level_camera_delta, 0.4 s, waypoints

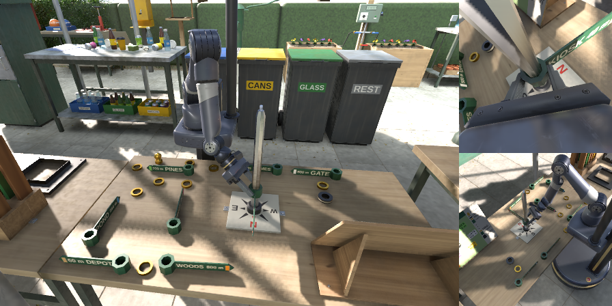R 88 615 715, 67 64 -37, -49 1 -87, 48. Base. Camera 729, 0 54 84, 100 0 0

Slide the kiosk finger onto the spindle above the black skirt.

R499550500499500501514 B500500500
